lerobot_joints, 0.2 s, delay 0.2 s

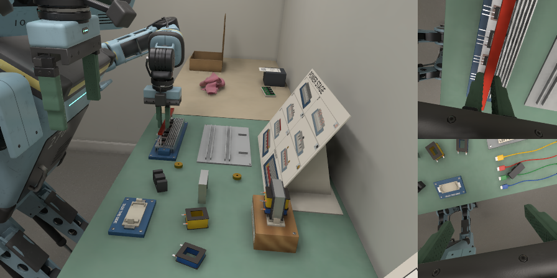R joints 34 126 30 106 -44 107 -149, 339 -382 344, 0 0 -100, 0 -100 0, 110. L joints 142 44 -101 135 -76 82 -2, 356 159 84, 1 0 -100, 100 0 1, 13. Torso joints 363. Base. Camera 557 -830 523, -5 90 -44, 100 7 5
{"right_j1.pos": 34.3, "right_j2.pos": 125.6, "right_j3.pos": 30.1, "right_j4.pos": 105.6, "right_j5.pos": -44.3, "right_j6.pos": 107.1, "right_j7.pos": -148.5, "right_grip.pos": 100, "left_j1.pos": 142.2, "left_j2.pos": 44.3, "left_j3.pos": -101.0, "left_j4.pos": 134.7, "left_j5.pos": -76.1, "left_j6.pos": 82.5, "left_j7.pos": -2.0, "left_grip.pos": 12, "t1.pos": 362.7, "forward.pos": 0.0, "left.pos": 0.0, "turn_left.pos": 0.0}

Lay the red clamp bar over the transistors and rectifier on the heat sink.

{"right_j1.pos": 34.3, "right_j2.pos": 125.6, "right_j3.pos": 30.1, "right_j4.pos": 105.6, "right_j5.pos": -44.3, "right_j6.pos": 107.1, "right_j7.pos": -148.5, "right_grip.pos": 100, "left_j1.pos": 141.3, "left_j2.pos": 44.2, "left_j3.pos": -102.0, "left_j4.pos": 135.1, "left_j5.pos": -77.5, "left_j6.pos": 81.6, "left_j7.pos": -1.5, "left_grip.pos": 7, "t1.pos": 362.3, "forward.pos": 0.0, "left.pos": 0.0, "turn_left.pos": 0.0}
